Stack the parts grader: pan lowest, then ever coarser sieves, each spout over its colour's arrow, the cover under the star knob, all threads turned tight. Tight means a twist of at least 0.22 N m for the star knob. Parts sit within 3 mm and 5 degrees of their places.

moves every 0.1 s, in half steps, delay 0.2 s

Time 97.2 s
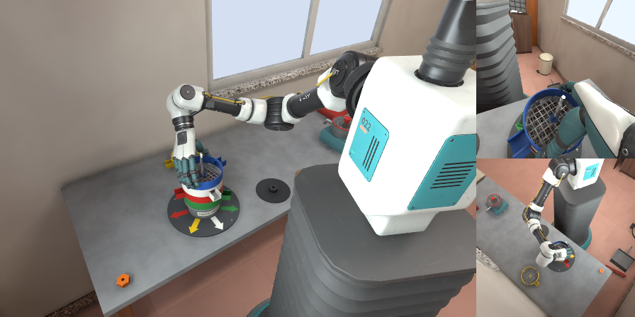C538 R477653425542590492481500402096t516477617i521618616m505617619r489614618l472609599e537619457

Rt498504502i499496502m500495502r500496502
R501496498t499500500i500500501m500500501r500500501
Rt501498498i500502498m500502498r500502498l500502498
Rt503496497i500504496m500504496r500503497l500504497
Rt500492494i500510491m500510491r500514488l499513487
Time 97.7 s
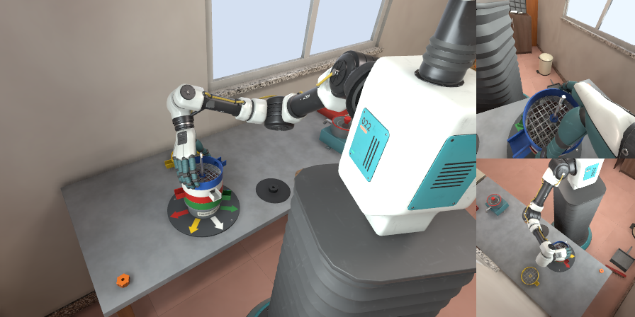C538 R477653425542590492481499402096t516476617i522620616m504619620r488616618l472609599e537619457

R501496498t497488488i499510491m500510490l497516484
Rt497492492i499506495m500508493r500509493
Rr499504496l498506493
hold
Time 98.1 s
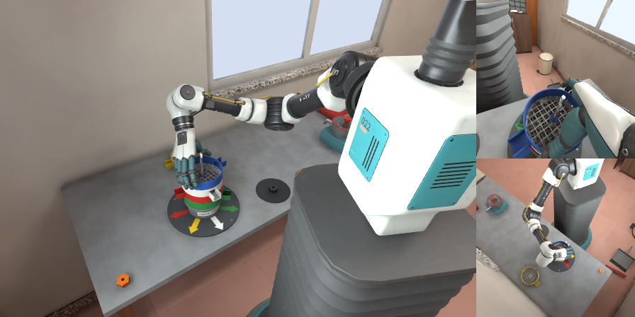C538 R477653425542590492481500402096t517467611i522628608m504627611r488627608l471619590e537619457

R501478498
R501446498
R496426501500506500500
R489432507500520500500
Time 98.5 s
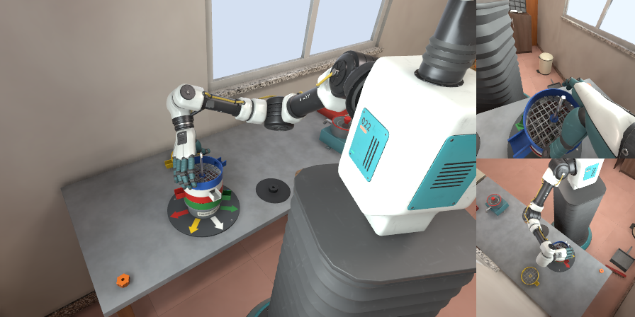C538 R477651425542590492481500402096t515464606i521630607m504631608r487631604l469625583e536617459

R478452512498532501500
R468474519500536500500
R460490521500538500500
R456498522500540500500
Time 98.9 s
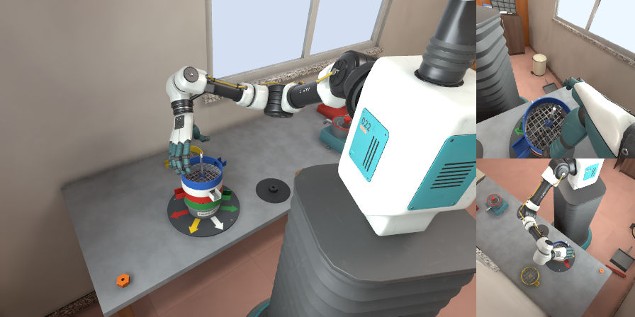C538 R474639427540590486467500406096t515464606i521630607m504631608r487631604l469625583e537609466

R458502522500540500500
R461504523501538502500
R461506523501538502500
R461506525501538502500
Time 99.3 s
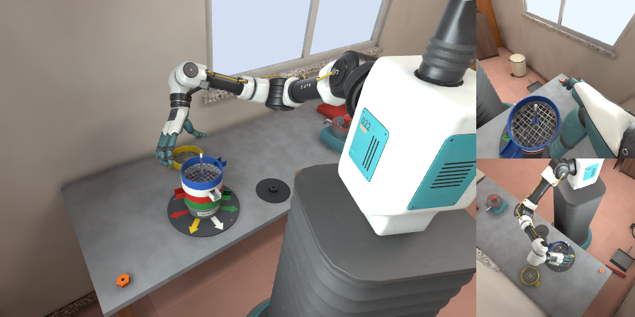C538 R465639431536590476443500418096t515464606i521630607m504631608r487631604l469625583e538607468

R461506523500538500500
R463506522500538500500
R462508521500538500500
R463508522501540502500
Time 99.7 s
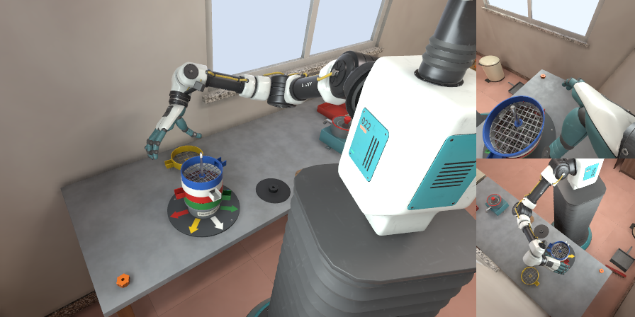C538 R456641436528590467423500436096t515464606i521630607m504631608r487631604l469625583e540606469

R464508522501540502500
R464508522502538501500
R464508522502538499500
R464508520500538500500
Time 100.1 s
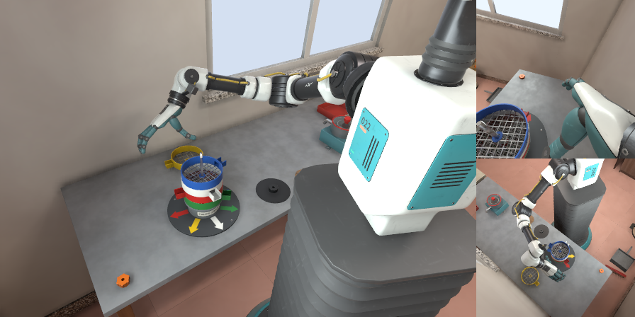C538 R449643440519590461410500456096t515464606i521630607m504631608r487631604l469625583e541606470

R464508522500538500500
R464510522501538502500
R464510520501540502500
R466510520500540500500
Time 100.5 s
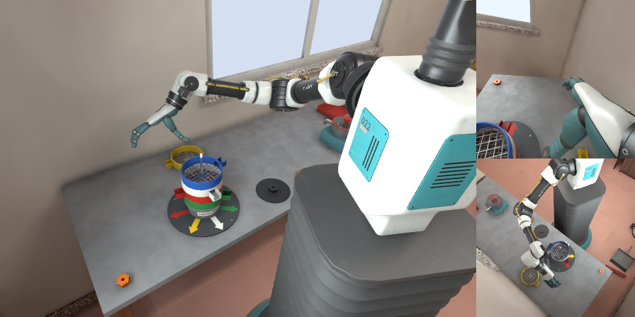C538 R441645445508590458402500481096t515464606i521630607m504631608r487631604l469625583e541609468

R466510520500538500500
R466508520502538499500
R466508520502538501500
R468510519502540501500
